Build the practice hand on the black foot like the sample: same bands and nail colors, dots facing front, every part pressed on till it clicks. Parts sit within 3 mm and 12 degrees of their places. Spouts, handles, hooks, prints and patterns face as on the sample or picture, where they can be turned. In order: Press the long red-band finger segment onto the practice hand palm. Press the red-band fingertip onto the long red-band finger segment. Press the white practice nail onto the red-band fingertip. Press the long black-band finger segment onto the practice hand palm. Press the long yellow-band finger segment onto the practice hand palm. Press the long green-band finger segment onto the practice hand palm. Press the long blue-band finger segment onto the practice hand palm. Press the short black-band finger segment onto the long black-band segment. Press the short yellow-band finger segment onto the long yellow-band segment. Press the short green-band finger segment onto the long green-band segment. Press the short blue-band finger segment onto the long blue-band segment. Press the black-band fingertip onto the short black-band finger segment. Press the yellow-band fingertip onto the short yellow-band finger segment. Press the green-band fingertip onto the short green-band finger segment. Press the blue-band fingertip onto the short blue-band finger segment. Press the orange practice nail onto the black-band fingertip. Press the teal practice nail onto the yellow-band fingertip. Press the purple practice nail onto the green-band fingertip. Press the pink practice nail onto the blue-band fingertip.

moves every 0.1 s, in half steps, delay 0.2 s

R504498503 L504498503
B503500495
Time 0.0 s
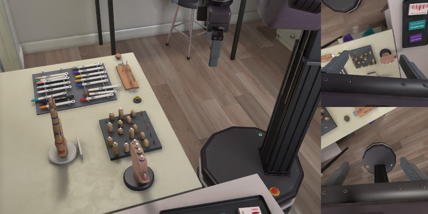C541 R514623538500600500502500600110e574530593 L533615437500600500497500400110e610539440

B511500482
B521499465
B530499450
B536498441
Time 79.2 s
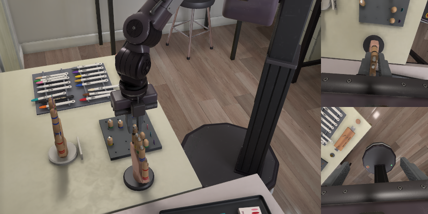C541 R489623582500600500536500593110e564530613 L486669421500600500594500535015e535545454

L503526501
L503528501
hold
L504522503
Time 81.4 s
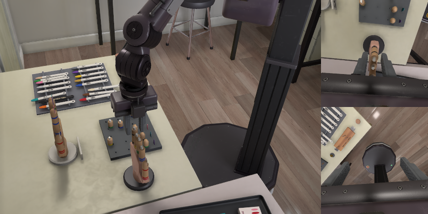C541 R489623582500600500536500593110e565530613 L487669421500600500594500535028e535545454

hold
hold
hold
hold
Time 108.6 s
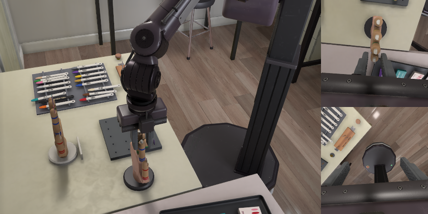C541 R489623582500600500536500593110e564530613 L492666405500600500594500535028e540549449

hold
hold
hold
L503474501
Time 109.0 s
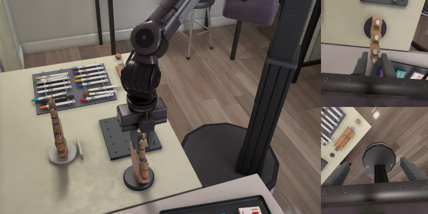C541 R489623582500600500536500593110e564530613 L492666404500600500594500535028e540549449

L502452504
L502448517500496500500
L501454533500490500496
L500468547500484500500
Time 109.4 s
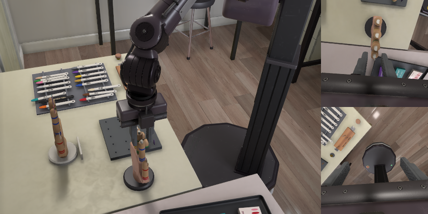C541 R489623582500600500536500593110e564530613 L492661405500600500594500535028e541546451

L500488558500480500500
L500508565500478500500e519500497
L500524570500476500500e523516479
L500540574500476500500e517528467
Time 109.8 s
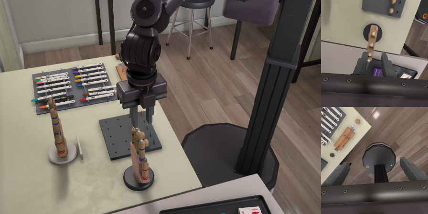C541 R489623582500600500536500593110e564530613 L492655416500600500588500547024e547541455

L499554577500476500500
L498568575500476500500
L499576572501476502500
L499582568501478502500
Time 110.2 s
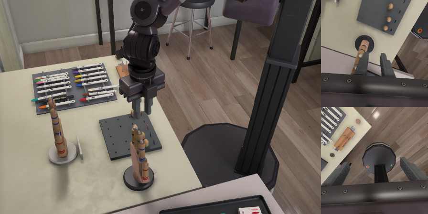C541 R489623582500600500536500593110e564530613 L491665432500600500578500563024e548547448

L498582562500480500500
L501578551500484500500e452556477
L501572538500488500500e459552481
L502560521
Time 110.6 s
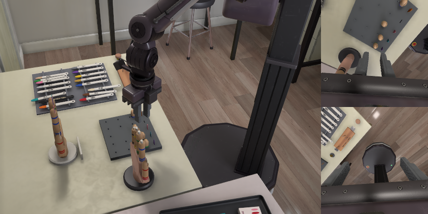C541 R489623582500600500536500593110e564530613 L490683447500600500567500575024e540559442

L504548507501498502500
L504526500
hold
hold
